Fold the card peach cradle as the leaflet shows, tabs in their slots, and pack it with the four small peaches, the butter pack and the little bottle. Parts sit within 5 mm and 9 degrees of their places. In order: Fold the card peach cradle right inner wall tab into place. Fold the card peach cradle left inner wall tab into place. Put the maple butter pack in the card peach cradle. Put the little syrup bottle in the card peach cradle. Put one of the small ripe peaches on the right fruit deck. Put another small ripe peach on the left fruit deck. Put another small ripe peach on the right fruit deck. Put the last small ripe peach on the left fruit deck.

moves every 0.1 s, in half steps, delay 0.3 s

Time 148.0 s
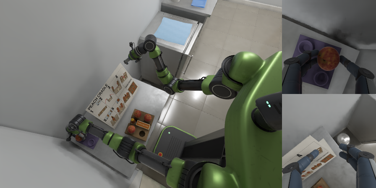C564 R476690404470590530586512550051t500465645i512534646m488533646e548711364 L377750282495595470401500516049t500533645i512467646m488467646e477697259

L642474504504494503500
L644480503504496503500
L644482503
L646484502501500502500
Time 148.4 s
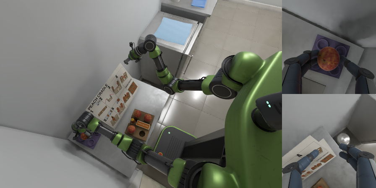C564 R476690404470590530586512550051t500465645i512534646m488533646e548711364 L394739283492595471401496514049t500533645i512467646m488467646e490710257

L645484500500502500500
L645484500500504500500
L645484500499506498500
L644486498499508498500
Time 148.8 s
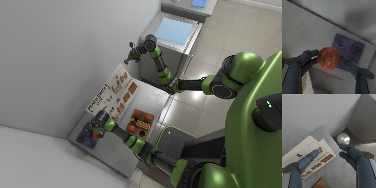C564 R476691404470590530586512550051t500465645i512534646m488533646e548711364 L417736284490596473401494513049t500533645i512467646m488467646e505721254

L643488501498510496500
L643490501497512495500
L644492503496514495500
L645494505496514495500
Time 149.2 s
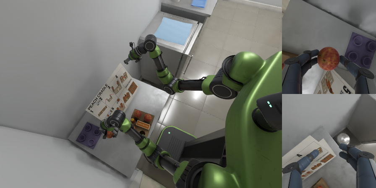C564 R476690404470590530586512550051t500465645i512534646m488533646e548711364 L440734285489596473402493516049t500533645i512467646m488467646e520727249

L643498505496516495500
L641502506496516493500
L639510507496516493500
L631520507495516494500
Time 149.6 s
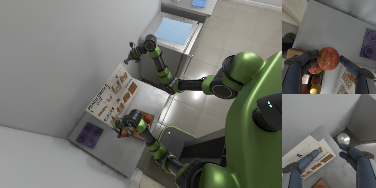C564 R476691404470590530586512550051t500465645i512534646m488533646e548711364 L463732286488595473403495524049t500533645i512467646m488467646e532731243

L598532505496512495500
L562540503
L530534501
L513522500
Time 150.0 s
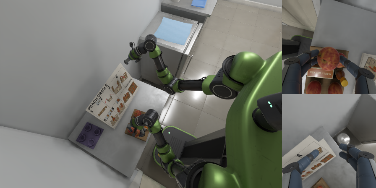C564 R476691404470590530586512550051t500465645i512534646m488533646e548711364 L485734287488595472406498533049t500533645i512467646m488467646e540733236

L504510500
hold
hold
hold
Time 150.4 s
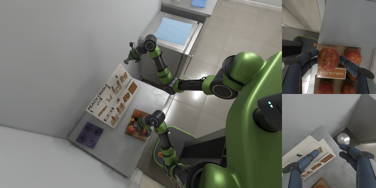C564 R476691404470590530586512550051t500465645i512534646m488533646e548711364 L493739288488595471406499535049t500533645i512467646m488467646e543733231

hold
hold
L501500497
L499500498
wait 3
L499516498
L499534498
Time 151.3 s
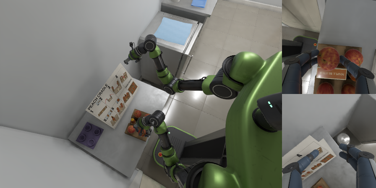C564 R476691404470590530586512550051t500465645i512534646m488533646e548711364 L492740288488595471406499535049t500533645i512467646m488467646e544733231

L499546498
L499546498
L501538497
L502528499
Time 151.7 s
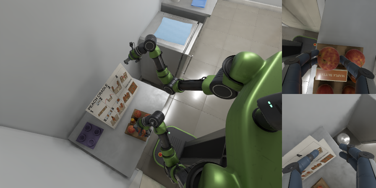C564 R476691404470590530586512550051t500465645i512534646m488533646e548711364 L492743288489595471406500535049t500533645i512467646m488467646e544733229

L502518499
hold
hold
hold
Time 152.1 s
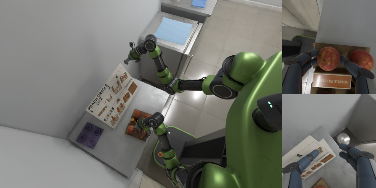C564 R476690404470590530586512550051t500465645i512534646m488533646e548711364 L492749288489595471406500535049t500533645i512467646m488467646e545733226

L501500497
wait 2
Lt500496500i500503500m500503500
Lt500501500i500501500m500501500
Lt500502500i500499500m500499500
Lt500503500i500497500m500497500
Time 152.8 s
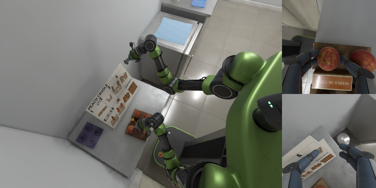C564 R476690404470590530586512550051t500465645i512534646m488533646e548711364 L492750288488595471407499535049t500533645i512467646m488467646e546733226

Lt500503500i500496500m500496500
Lt500507500i500493500m500493500
hold
Lt500505500
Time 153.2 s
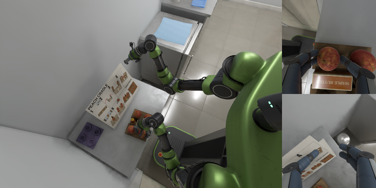C564 R476691404470590530586512550051t500465645i512534646m488533646e548711364 L492750288488595471407499535052t500535645i512466647m488465647e546733226

hold
Lt500503500
L500490500
L502472504
